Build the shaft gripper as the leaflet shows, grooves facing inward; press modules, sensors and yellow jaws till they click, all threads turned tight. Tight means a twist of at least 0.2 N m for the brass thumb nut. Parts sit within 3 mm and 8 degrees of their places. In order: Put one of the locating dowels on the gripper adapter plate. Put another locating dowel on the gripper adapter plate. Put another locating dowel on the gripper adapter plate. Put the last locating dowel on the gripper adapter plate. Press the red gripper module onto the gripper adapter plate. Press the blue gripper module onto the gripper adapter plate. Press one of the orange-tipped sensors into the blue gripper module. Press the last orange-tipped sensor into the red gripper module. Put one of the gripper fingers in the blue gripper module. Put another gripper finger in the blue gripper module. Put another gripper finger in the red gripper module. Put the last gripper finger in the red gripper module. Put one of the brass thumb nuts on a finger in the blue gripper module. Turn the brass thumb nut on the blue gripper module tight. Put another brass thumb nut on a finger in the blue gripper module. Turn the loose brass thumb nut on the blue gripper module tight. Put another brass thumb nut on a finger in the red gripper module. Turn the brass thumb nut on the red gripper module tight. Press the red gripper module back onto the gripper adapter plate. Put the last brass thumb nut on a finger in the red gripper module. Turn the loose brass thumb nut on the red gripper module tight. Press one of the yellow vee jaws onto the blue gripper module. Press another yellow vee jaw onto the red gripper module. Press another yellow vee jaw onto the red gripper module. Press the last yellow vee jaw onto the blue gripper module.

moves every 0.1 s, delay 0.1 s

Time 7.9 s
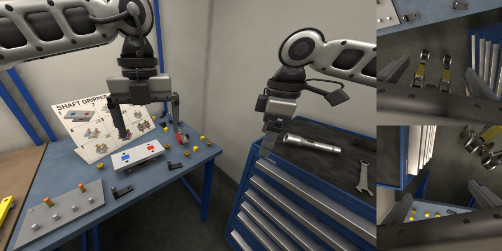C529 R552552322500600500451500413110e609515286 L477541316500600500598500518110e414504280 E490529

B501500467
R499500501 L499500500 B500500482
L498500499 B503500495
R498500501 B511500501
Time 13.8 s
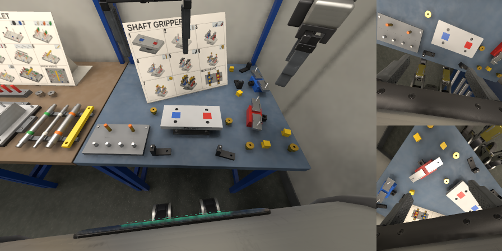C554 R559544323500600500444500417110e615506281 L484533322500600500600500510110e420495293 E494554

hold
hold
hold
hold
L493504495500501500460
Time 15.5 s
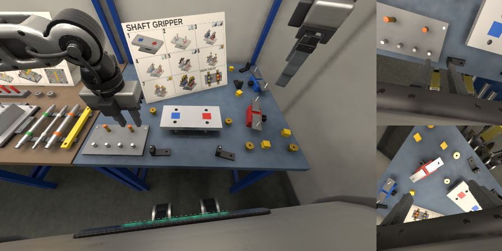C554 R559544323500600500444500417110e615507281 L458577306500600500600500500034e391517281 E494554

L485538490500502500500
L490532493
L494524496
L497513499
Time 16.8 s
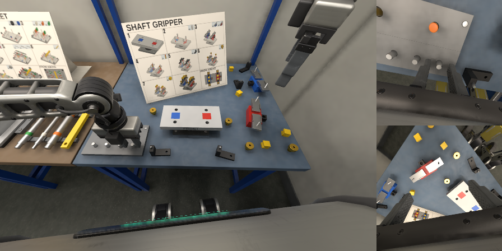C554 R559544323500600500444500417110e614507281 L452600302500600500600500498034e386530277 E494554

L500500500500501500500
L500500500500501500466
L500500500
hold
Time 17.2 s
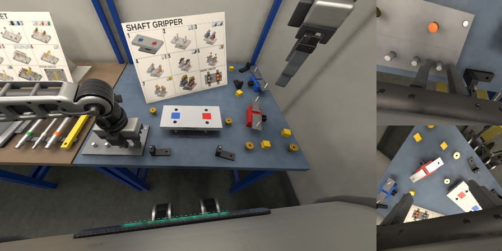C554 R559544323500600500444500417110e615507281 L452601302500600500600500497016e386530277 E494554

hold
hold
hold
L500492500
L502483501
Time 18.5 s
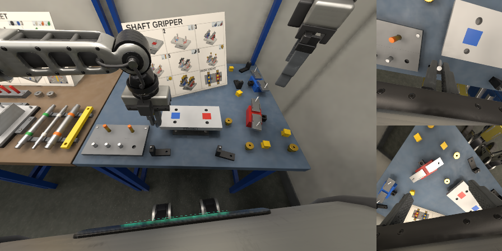C554 R559544323500600500444500417110e614507281 L479583316500600500600500497010e410521296 E494554

L530504516
L519511511
L508509505
hold
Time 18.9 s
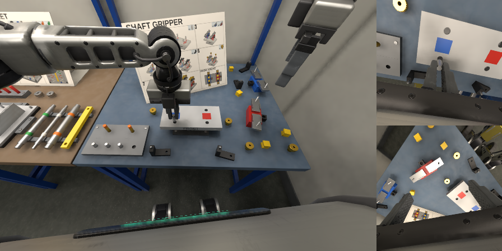C554 R559544323500600500444500417110e614507281 L488585321500600500600500497010e419523300 E494554

hold
hold
L500501500
L500502500501500500500
L499504500
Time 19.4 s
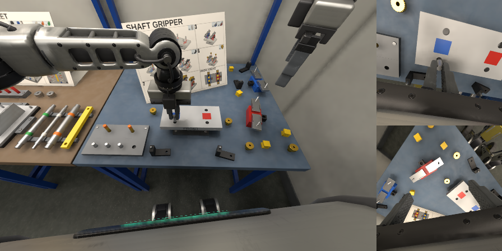C554 R559544323500600500444500417110e615507281 L488585321500600500600500497010e419523300 E494554

L499505500
L500505500
L501505500
L500506500
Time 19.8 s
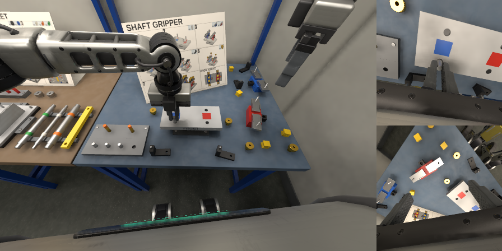C554 R559544323500600500444500417110e615507281 L488587321500600501600500497010e419524300 E494554

L500506500
L500505500
L500505500
L500505500
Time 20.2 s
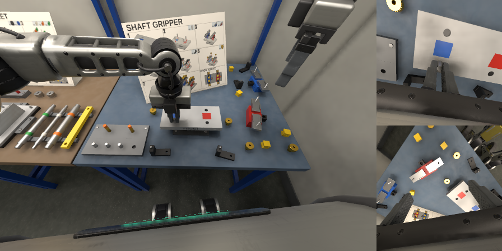C554 R559544323500600500444500417110e615507281 L488590321500600501600500497010e419526300 E494554

L500505500
L500507500
L500500500
hold
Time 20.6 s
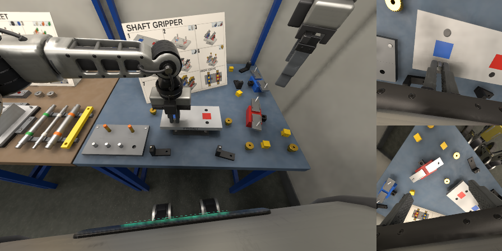C554 R559544323500600500444500417110e615507281 L488590321500600501600500497010e419526300 E494554

hold
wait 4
L500501501
hold
hold
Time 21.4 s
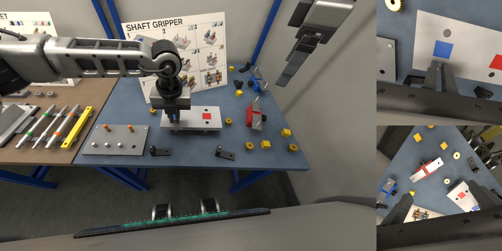C554 R559544323500600500444500417110e615507281 L488590321500600501600500497010e419526300 E494554

L500501500500500500511
hold
hold
hold
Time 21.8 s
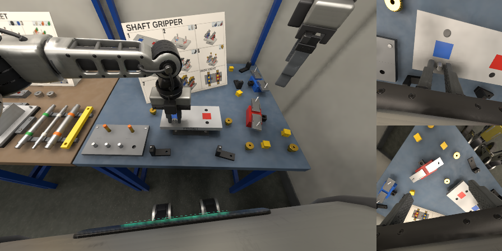C554 R559544323500600500444500417110e615507281 L488590321500600501600500497021e419526300 E494554

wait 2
L500490500
L498481499
L489478495500498500500
L477482490500496500500
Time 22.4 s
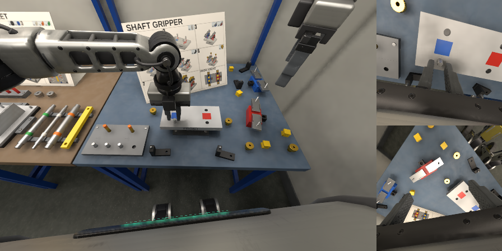C554 R559544323500600500444500417110e614507281 L486584320500600501600500498021e417523299 E494554

L464490486500494500500
L456498482499493500512
L452504481499492500500
L452508481499492501500
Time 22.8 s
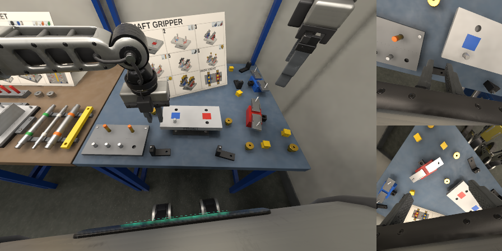C554 R559544323500600500444500417110e615507281 L471582314500600501600499507034e405522293 E494554

L452511480499492501500
L453512481500492500500
L457515482500493500500e467504461
L463517485499494501500
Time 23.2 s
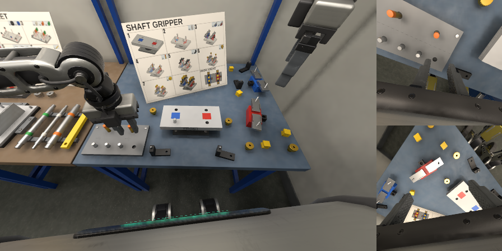C554 R559544323500600500444500417110e615507281 L449588305500600501598499520033e384525274 E494554

L474518490499496501500
L485518493
L493511497500499500500
L498504499
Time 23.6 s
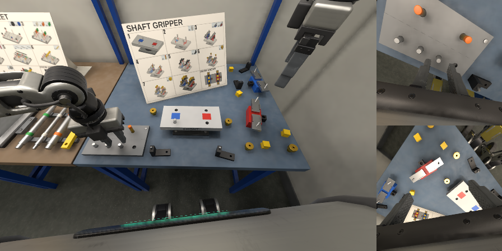C554 R559544323500600500444500417110e615507281 L441595302500600500597500524033e379528266 E494554

hold
hold
L500507501
L500515502
L500516502
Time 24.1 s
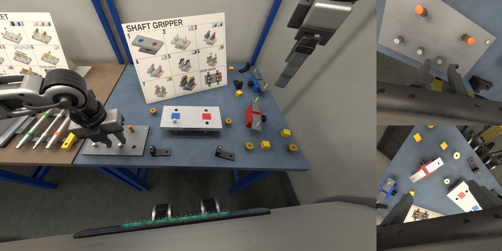C554 R559544323500600500444500417110e615507281 L441597302500600500597500524033e379529267 E494554

L500512501
L500506500
hold
hold
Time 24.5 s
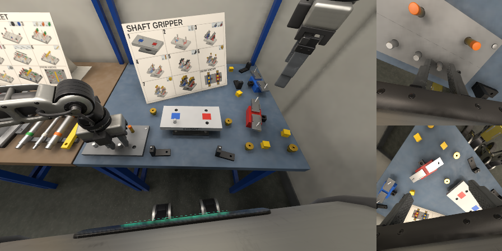C554 R559544323500600500444500417110e615507281 L441601302500600500597500524033e380530267 E494554

L501500500500500500466
hold
hold
hold
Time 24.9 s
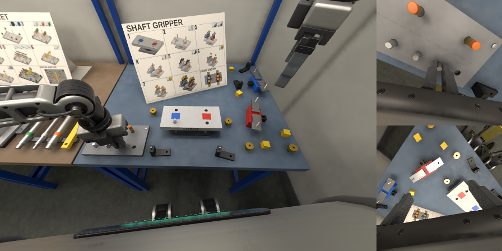C554 R559544323500600500444500417110e615507281 L441601302500600500597500524010e380530267 E494554

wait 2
L500492500
L501483501
L507478505
L516476511
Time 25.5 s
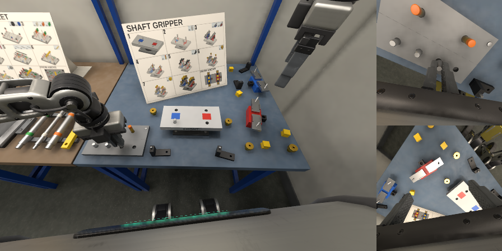C554 R559544323500600500444500417110e615507281 L441597303500600500597500524010e380529267 E494554

L526478519
Re500501500 L534481525e527489535
L538485527
L539487528
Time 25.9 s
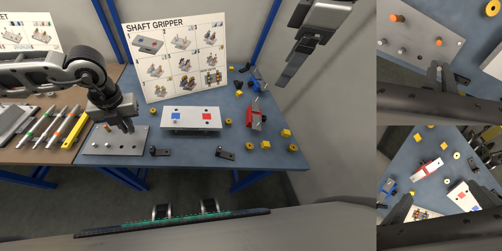C554 R559544323500600500444500417110e615507281 L453587311500600500597501524010e387525278 E494554

L540489529
L540490529
L540492529
L539494528
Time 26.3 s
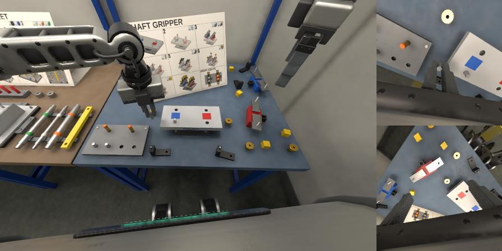C554 R559544323500600500444500417110e615507281 L473582325500600499597501524010e408523295 E494554

L537498526
L533502523
L524508518
L514512512
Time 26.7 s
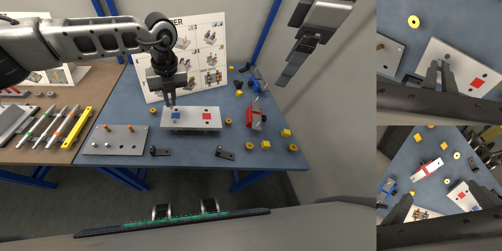C554 R559544323500600500444500417110e614507281 L487583335500600499597501524010e423524301 E494554

L506509505
hold
L500500500
hold
